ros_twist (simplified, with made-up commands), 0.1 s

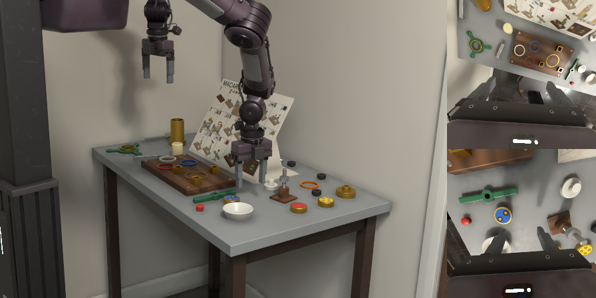R 491 -177 70, 0 0 -100, 96 -27 0, 66. L 483 236 318, 0 0 -100, 0 -100 0, 110. Base. Camera -650 -1222 630, 67 68 -29, 72 -70 2

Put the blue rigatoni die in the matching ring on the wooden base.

right_twist: {linear: {x: -0.096, y: 0.102, z: 0.030}, angular: {x: 0.00, y: 0.00, z: 0.65}}
right_gripper: {position: 0.066}
left_twist: {linear: {x: 0.000, y: 0.000, z: 0.000}, angular: {x: 0.00, y: 0.00, z: 0.00}}
left_gripper: {position: 0.110}
cmd_vel: {linear: {x: 0.000, y: 0.000}, angular: {z: 0.00}}
